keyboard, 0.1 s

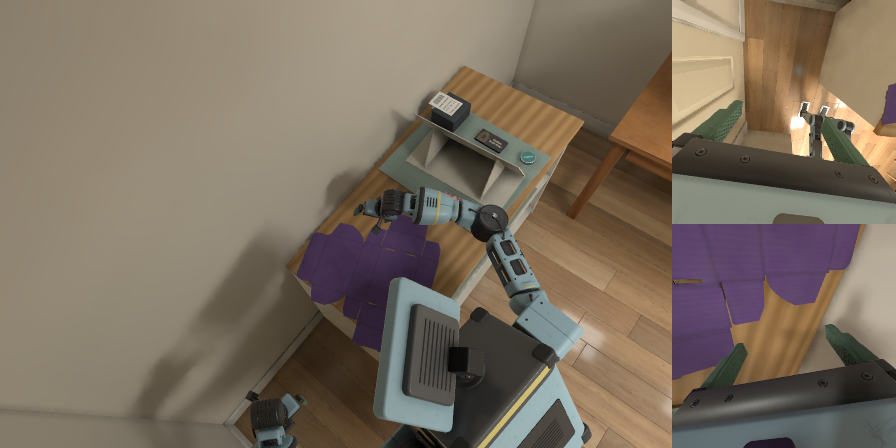R -100 1461 731, -40 89 23, -90 -43 9, 110. L -356 1367 53, 0 100 0, 73 0 69, 110. Base. Camera 1562, -14 89 43, 99 16 0

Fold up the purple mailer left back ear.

R> d17 f4 w1 k4 e1 l3
